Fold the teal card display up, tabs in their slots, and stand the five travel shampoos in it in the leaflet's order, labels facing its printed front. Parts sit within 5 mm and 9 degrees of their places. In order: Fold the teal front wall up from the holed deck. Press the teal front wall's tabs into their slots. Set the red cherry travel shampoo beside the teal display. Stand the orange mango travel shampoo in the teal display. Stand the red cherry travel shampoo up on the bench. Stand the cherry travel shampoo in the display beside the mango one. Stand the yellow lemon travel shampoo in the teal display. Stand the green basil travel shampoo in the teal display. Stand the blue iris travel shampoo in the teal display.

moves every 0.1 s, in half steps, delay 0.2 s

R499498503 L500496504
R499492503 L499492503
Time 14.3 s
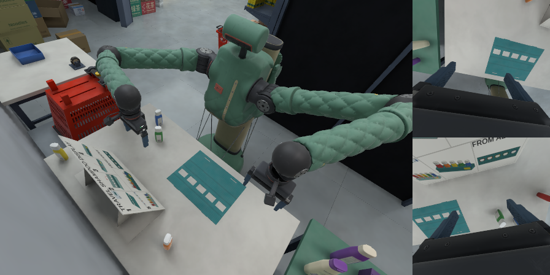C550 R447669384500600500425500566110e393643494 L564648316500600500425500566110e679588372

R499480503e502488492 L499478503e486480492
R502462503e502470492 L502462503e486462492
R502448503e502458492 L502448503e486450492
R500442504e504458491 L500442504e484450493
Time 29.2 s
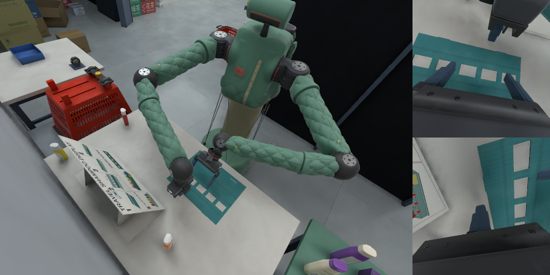C550 R497715343500600500566500575000e446646459 L516712360458576451424500565110e661653359

L498498501498500501500
hold
hold
hold
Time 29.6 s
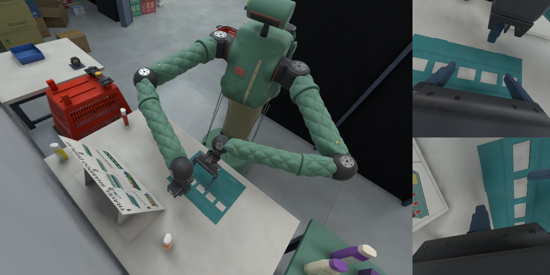C550 R497715343500600500566500575000e446646459 L515714359456574450425500566110e661654359

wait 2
R499494505
hold
R500494504
hold
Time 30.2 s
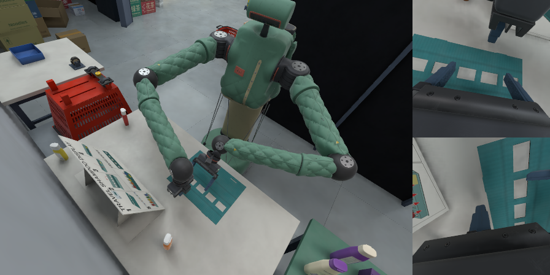C550 R497715343500600500566500575000e445646459 L515714358456574450425500566110e661655359

hold
R502516503 L502516503
R503534505 L505534504
R504540507 L502540503e492522502
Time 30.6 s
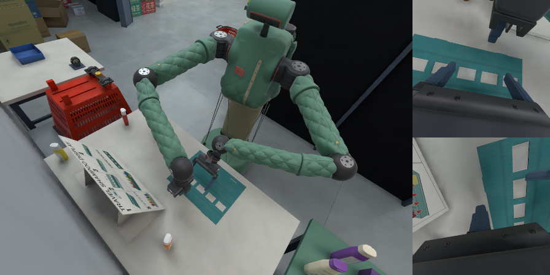C550 R497715344500600500566500575000e445645459 L515714358456574450425500566110e661655359

R503528505 L501532502e489514502
R505516509 L499520503
R506506510 L500516504
R509504511 L500518504
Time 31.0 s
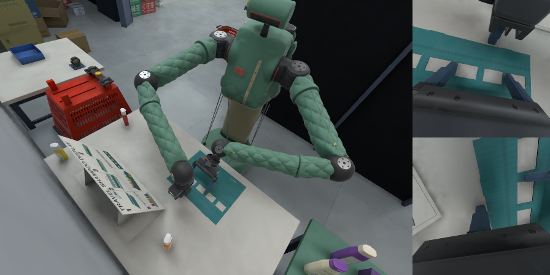C550 R498723344500600500566500575000e446649459 L515721358456574449425500566110e661658360

R508502509
R508498509
R508494509
R508486509
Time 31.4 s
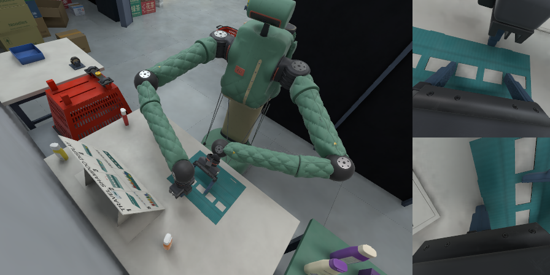C550 R499723345499600499566501575000e446649459 L515721358455573448425500566110e661658360

R508480509
R511476510
R511474510
R513472514
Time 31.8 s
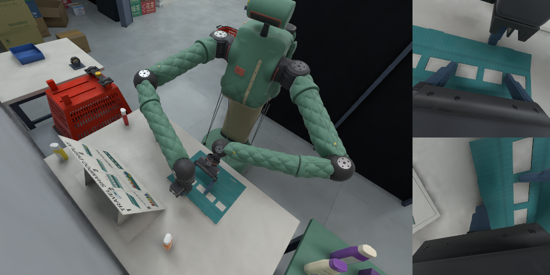C550 R499721346499600499566502575000e445648460 L516721359455573449425500566110e661658360

R516472516
R518478519
R519486521502500496500
R522494522
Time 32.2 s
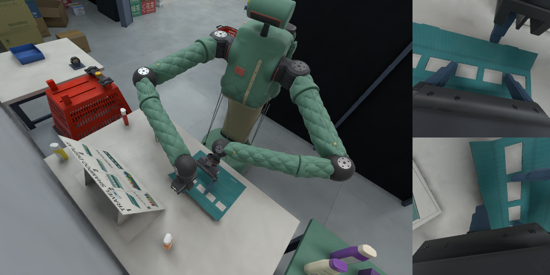C550 R501716347499600499566502575000e444646460 L516721359455573449425500566110e661658360

R524498525
R526504529
R530510531
R526510529
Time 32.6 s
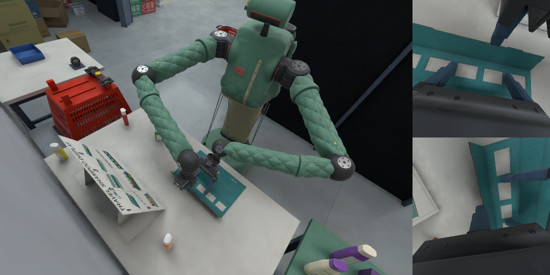C550 R504713351499600499566502575000e443645461 L516721359455573449425500566110e661658360

R518506522
R499504503
R480500482
R470502469
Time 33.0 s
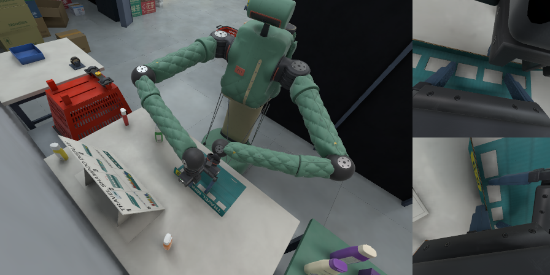C550 R508714355500600499566501575000e442646463 L516721359455573449425500566110e661658360

R470504469 L500516500
R477508476 L500512500
R485512486 L498506501
R491514496 L498498501
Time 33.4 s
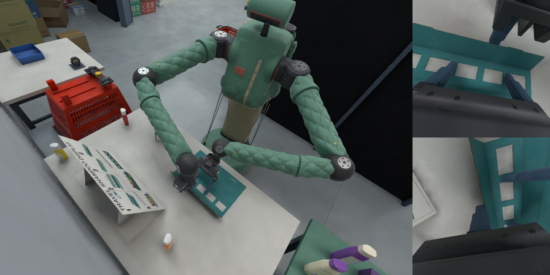C550 R502716349500600500566500575000e444646461 L516721359455573449425500566110e661658360

R496510505 L501492502
R496506509 L513482506
R498500508 L531474514
R497496506 L561476525
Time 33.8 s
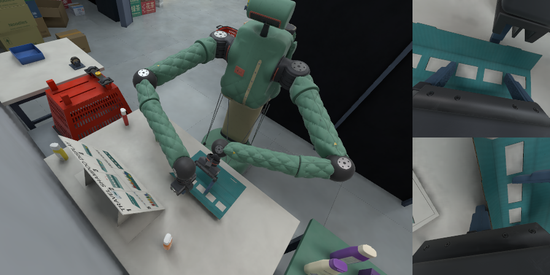C550 R500719348500600500566500575000e444648460 L516720359456574450425500566110e661658360

R497496506 L585486534e573492513
R495498507 L599494539e587492519
R494498506 L602498540e590494524
R494498506 L599502542e591500528
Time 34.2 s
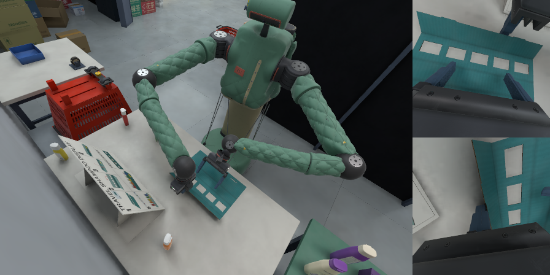C550 R500719348500600500566500575000e443648461 L530716364456574450425500566110e672656362

R494498506 L596504541e588500532
R494498506 L580508534e573502529
R494498506 L559512526
R494498506 L532516516
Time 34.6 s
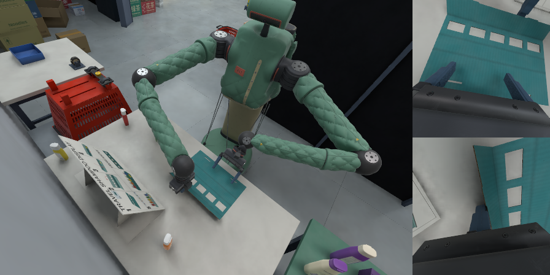C550 R499719349500600500566500575000e442648462 L551717372456574450425500566110e692654368

R495500507 L512518509
R500498507 L503518505
R505498509 L499514503
hold
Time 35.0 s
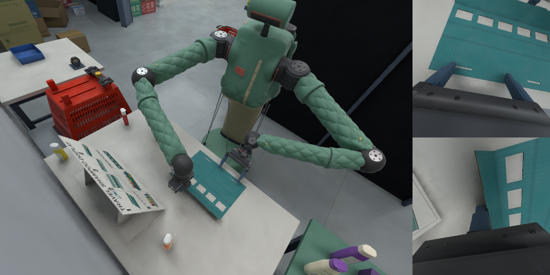C550 R498720350500600500566500575000e442648463 L557721375456574450425500566110e700656372

L501512502
hold
hold
R507498512 L499514503
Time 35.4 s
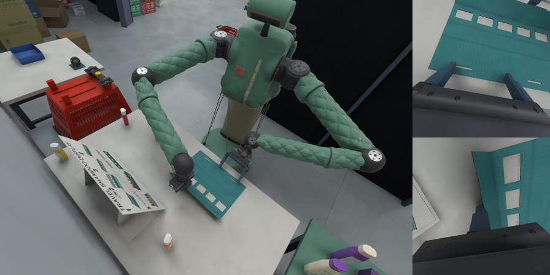C550 R498719351500600500566500575000e441648463 L557721375455573449425500566110e701656372

R515496521 L498514501
R518498527
R516498523
R513486518
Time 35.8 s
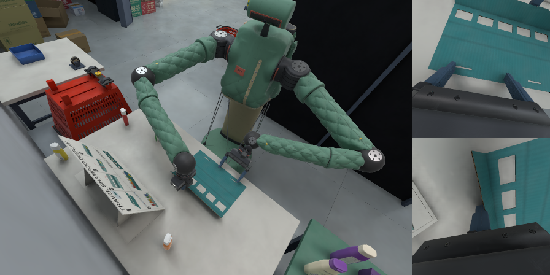C550 R500719353500600500566500575000e441648464 L557721375455573449425500566110e701656372

R512472516
R512454516
R514442520
R520440526
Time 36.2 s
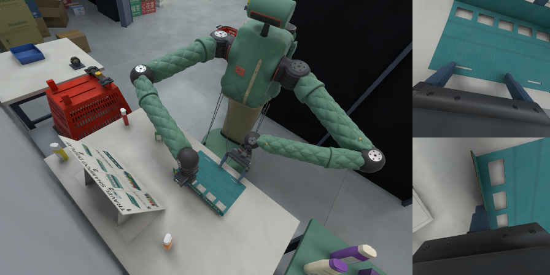C550 R503715356500600500566500575000e440647465 L557721375455573449425500566110e701656372

R525442532
R531444537
R536450542
R539458547e498480501
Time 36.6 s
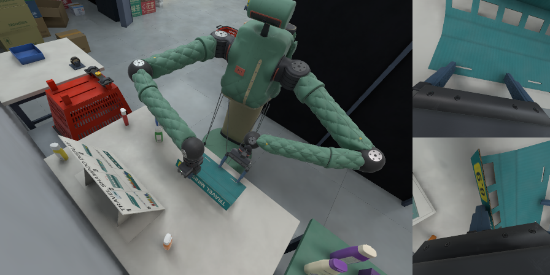C550 R507703361500600499566501575000e438641467 L557721375455573449425500566110e701656372

R542466547
R544478551
R545488553
R545496553
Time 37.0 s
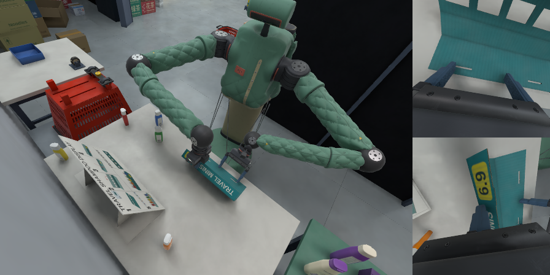C550 R515695370500600499566501575000e436635468 L557721375455573449425500566110e701656372

R543504549
R537510543
R534518538 L498512501
R528526532 L498504501
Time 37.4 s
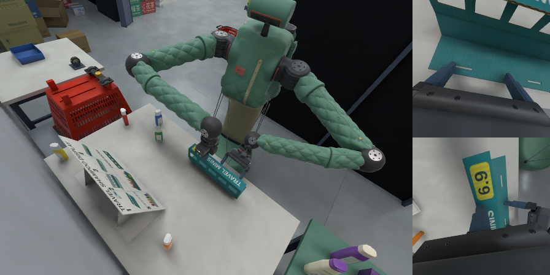C550 R524694380500600499566501575000e435635470 L557721375455573449425500566110e701656372

R527532531 L504498507504500495500
R523532528 L520494523518500483500
R522532526 L543490542533502469500e499460494
R519534524 L558478547541512460500e510442497
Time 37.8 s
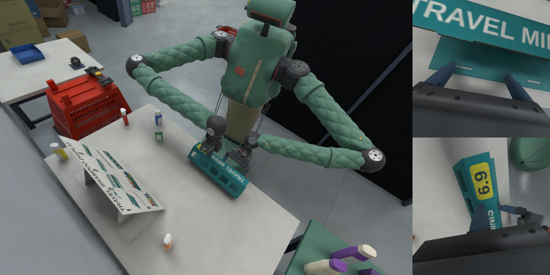C550 R529699386500600500566500575000e435637470 L557721375457576451425500566110e701656372

R514536520 L563464540542524457500
R508536514 L558450520535538461500
R506534510 L548444500527552463500
R503522505 L529450483518562471500
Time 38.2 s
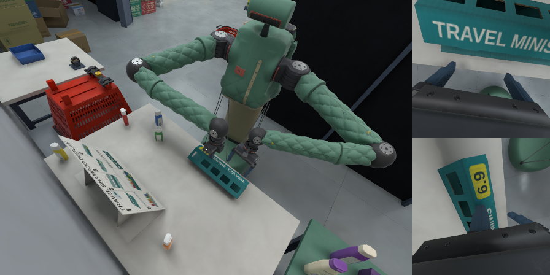C550 R533706390500600500566500575000e435641470 L569716383477595478433501575110e703646372

L513460471512568477500
R499502503 L499474466507568484500
L488482460503568489500e468486481
L480486458499568491500e464486482
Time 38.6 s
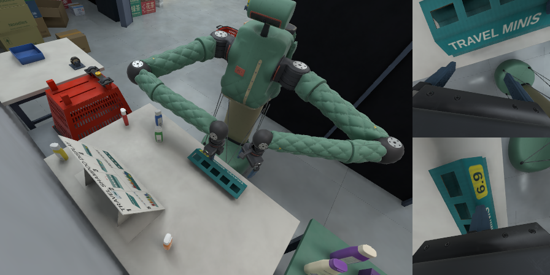C550 R533710391500600500566500575000e435644470 L575707379490599497474500596110e705638373

L477488456498568492500e456492480
Re504500495 L471492454499570494500e451498480
L467496452497570495500e450498478
L467498455497562495500
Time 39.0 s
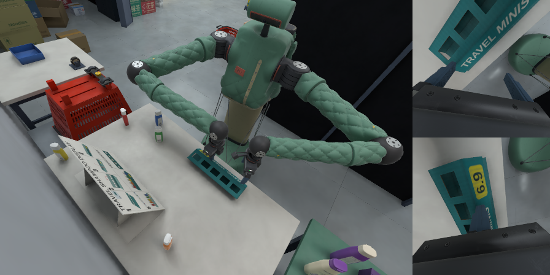C550 R533710391500600500566500575000e435644470 L571705369496600501523500597110e699635370

L467500464497550495500
L473498474496534498500
L484498484497522499500
hold
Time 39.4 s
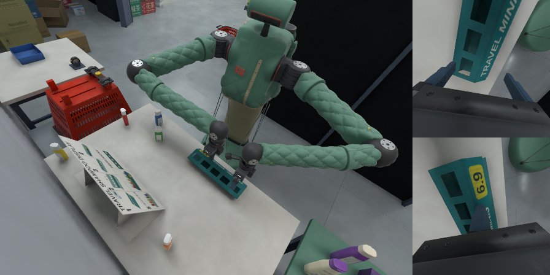C550 R533710391500600500566500575000e435643469 L564705360500600501561499580110e690635366

L497498499500504500500
L498496501
hold
hold
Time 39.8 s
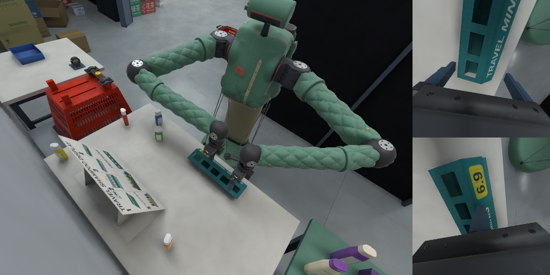C550 R533710391500600500566500575000e435643469 L563705358500600501566500575110e688635365

L496504498
L493512492
L494528494
L496542498
L498538501e488516495
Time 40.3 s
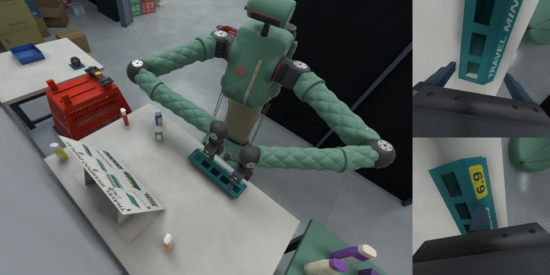C550 R533710391500600500566500575000e435643469 L562707357500600501566499575110e687635365

L499526503
L499510503
hold
hold
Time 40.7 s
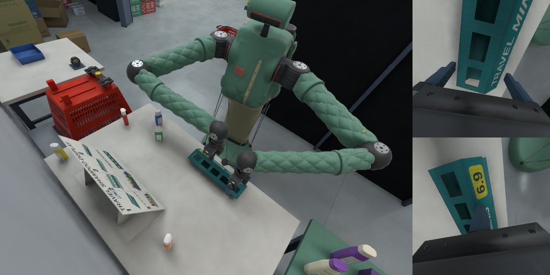C550 R533710391500600500566500575000e435643469 L562714357500600501566499575110e686638364

hold
L498496501498500501460
L496496498
L495496496500498500500
L493496495
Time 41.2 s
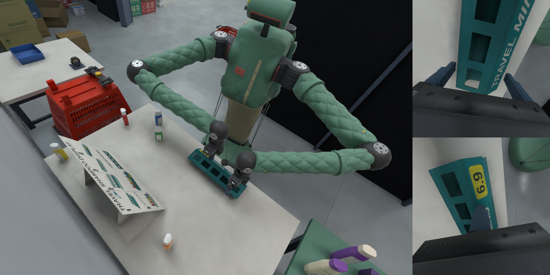C550 R533710391500600500566500575000e435643469 L561715357500600500566500575110e686638364

L492496493
R499498503 L491496496
R505496509 L493496495
R515496517 L494496497
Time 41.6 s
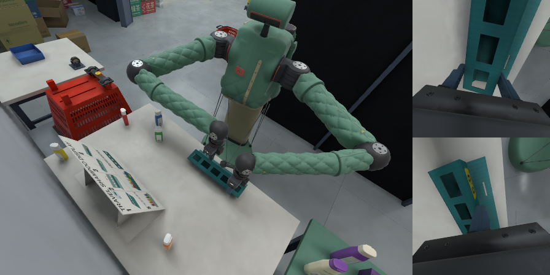C550 R533710391500600500566500575000e435643470 L560715355500600500565500576071e685638364

R528496532
R536502542
R528524532500498500500
R515546517
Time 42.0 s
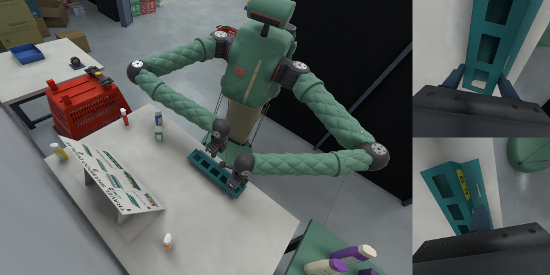C550 R537710395500600500566500575000e436643469 L559715354500600500565500576071e684638364

R505544509
R501528506
R500512504
hold
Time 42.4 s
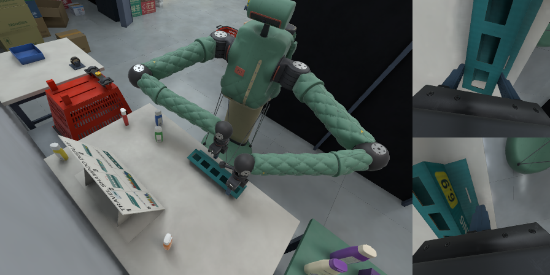C550 R540718398500600500565500576000e437648468 L559715354500600501565500576071e683638364

R499498503
hold
hold
R497508502
R496520500
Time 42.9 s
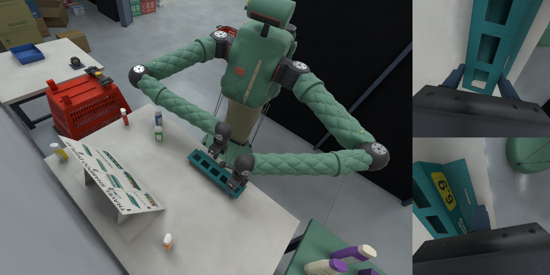C550 R540719399500600500565500576000e437649469 L559715354500600500565500576071e683638364

R497522499
R498516501
L504494507
R499508503 L510492513
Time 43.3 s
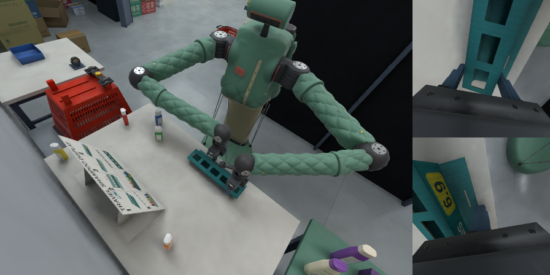C550 R540722398500600500565500576000e437651469 L559715354500600500565500576071e683638364

L511490515
L511494515
L512498516
L512502516
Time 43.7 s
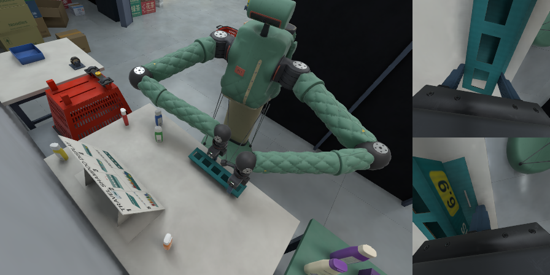C550 R540722398500600500565500576000e437651469 L561714356500600500565500576071e685638364

hold
hold
hold
L503506505
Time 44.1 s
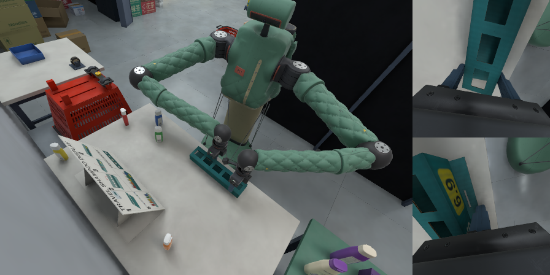C550 R540722398500600500565500576000e437651469 L562713357499600499565501576072e687638365

L504508507501498497500
L505512509
L503512510
L503512510502500499500
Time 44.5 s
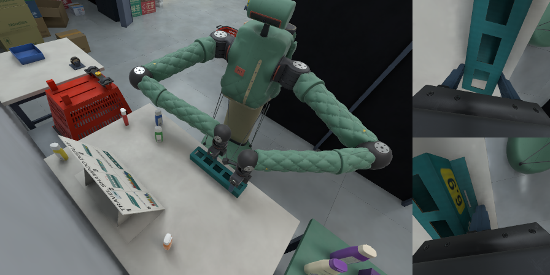C550 R540722398500600500565500576000e437651469 L563714358500600499565501576072e687639365

L502512508
L502510508
L505508509
L505508509e492502498
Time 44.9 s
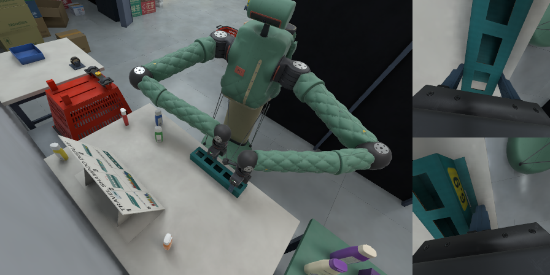C550 R540722398500600500565500576000e437651469 L563716359500600499565501576072e688639365

L505508509
L506508510
hold
L503510510
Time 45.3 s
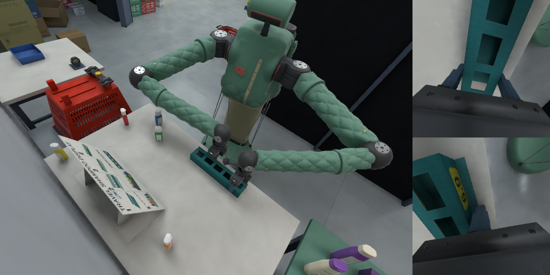C550 R540722398500600500565500576000e437651469 L564717359499600499565501576072e688639365

L502510508
L501510506
R498506501 L499508503
R498500501 L499506503
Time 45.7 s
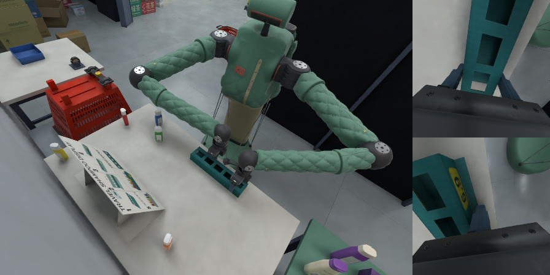C550 R540722398500600500565500576000e437651469 L564717359499600499564502577072e688639365

R499494503 L498504501
R505484509
R512472516500498500500
R521464527
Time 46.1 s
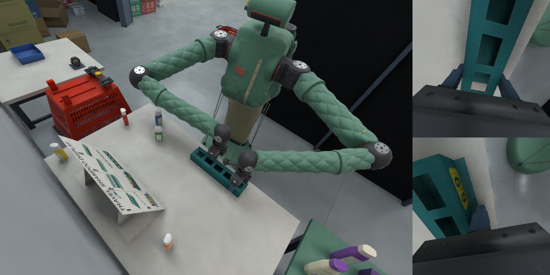C550 R540722398500600500565500576000e437651469 L564717359500600500565500576072e688639365

R526466533
R519476524
R506490510
hold
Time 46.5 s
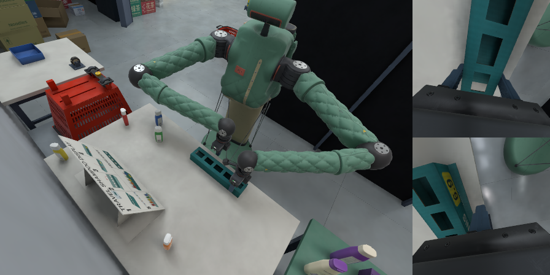C550 R544716404500600500564500576000e437648468 L564717359500600500565500576072e688639365

hold
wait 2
L499496503
hold
hold
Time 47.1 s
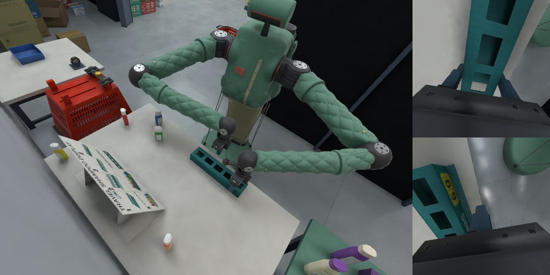C550 R544715404500600500564500576000e437647468 L564717359500600500565500576072e688639365

hold
R499486505498502501540 L499496503500500500520
R494472510498502501540
R479456524500504500540
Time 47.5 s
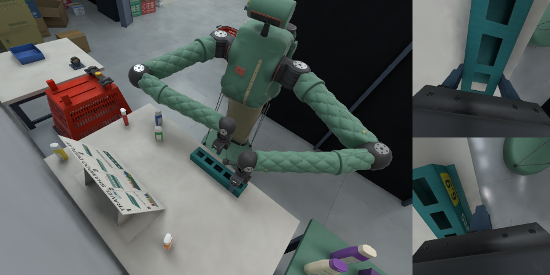C550 R544715404500600500565500576000e437647468 L564717359500600500565500576072e688639365

R463446540500506500539
R445446557500506500500 L499488503
R435450571500506500500 L500476504
R426454576502506499500 L500450504
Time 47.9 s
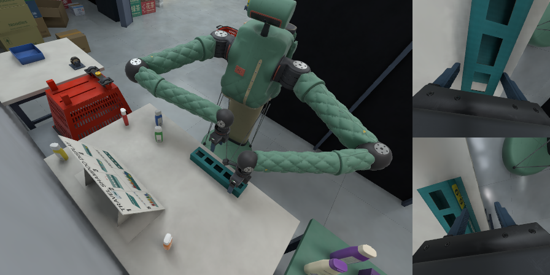C550 R539706409500600499567501574058e433643473 L564717359500600500565500576092e688639365

R424458577502506499500e443480596 L499424503
R418464573500506500500e445480604 L503402501500496500500
R413468569500506500500e446484610 L511394498500488500500
R406472564501506502500 L528402493500466500500
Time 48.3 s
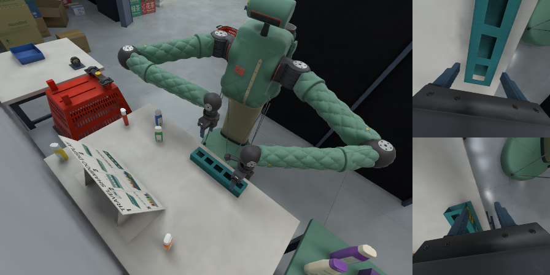C550 R523697425500600500570500571058e420638491 L564705359500600500564500576092e689636365

R401476556503506501500 L547418489500442500500
R399482545 L559444486500430500500e544486520
R394486536500502500500 L562460483500426500500e543488521
R393490530500502500500 L560470484502426499500e543492521
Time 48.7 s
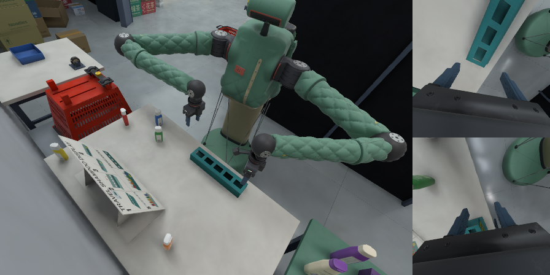C550 R503692437500600500573500568058e410634516 L571687357499600500538500592092e696629368

R388492526 L560472484502426499500
R387496520501502502500e490498587 L563472484499424498500
R387498517e494498577 L563472484499424498500
R389496516e498502568 L563472484500426500500
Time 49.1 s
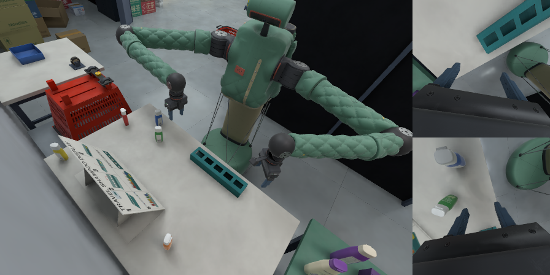C550 R480690442501600500574500567058e404634541 L584681354499600500485500599092e708627374

R386498515500502500500e498508568 L563474484500426500500
R388498514 L561472485500426500500
R386498515 L558472485500426500500
R389500516 L555478487502432499500
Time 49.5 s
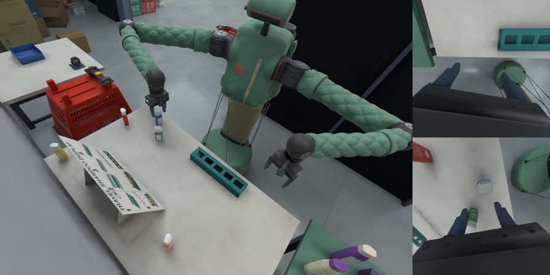C550 R456690445501600500575499567058e403634558 L597675350500600500435500576092e719626381

R386498515 L549478488500442500500
R386498515498502501500e503498533 L536484490499458498500e507502508
R388498514e504496523 L523488496499474498500
R399498513e502502515 L509494499500488500500
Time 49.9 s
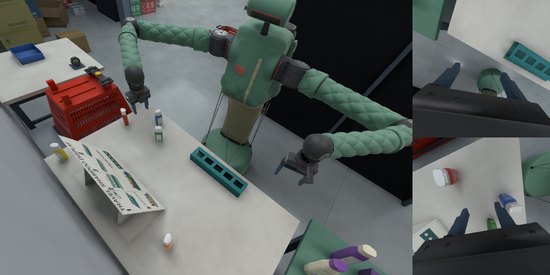C550 R432690448501600500575499566058e404635570 L608671347499600500408500539092e727627388

R415498513e501504506 L503496501
R441498509
R464500505
R486500504
